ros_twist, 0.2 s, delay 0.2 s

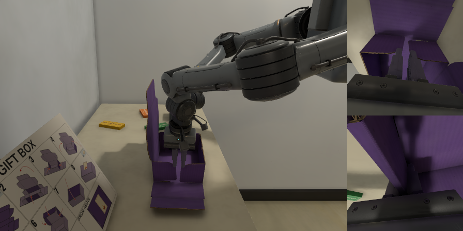R 546 -140 32, 40 1 -92, -1 100 1, 14. L 501 105 82, 0 -21 -98, 100 0 0, 15. Base. Camera 466 879 510, 7 -94 -33, -100 -8 3

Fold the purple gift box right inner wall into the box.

right_twist: {linear: {x: 0.000, y: 0.000, z: 0.000}, angular: {x: 0.00, y: 0.00, z: 0.00}}
right_gripper: {position: 0.007}
left_twist: {linear: {x: 0.000, y: 0.000, z: 0.000}, angular: {x: 0.00, y: 0.00, z: 0.00}}
left_gripper: {position: 0.016}
cmd_vel: {linear: {x: 0.000, y: 0.000}, angular: {z: 0.00}}
